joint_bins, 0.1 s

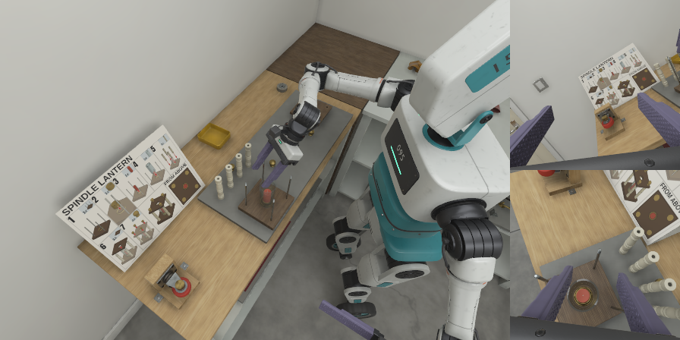R joints 83 30 -71 110 -116 88 52, 520 -48 212, 47 21 -86, 41 -91 0, 67. L joints -10 35 58 116 108 -75 114, 418 418 315, 83 -55 -7, -53 -75 -40, 128. Torso joints 396. Base. Camera 553 500 1012, -1 -58 -82, -100 0 2

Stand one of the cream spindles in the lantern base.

130 125 128 114 127 125 121 100 128 128 128 128 128 128 128 255 128 128 128 128
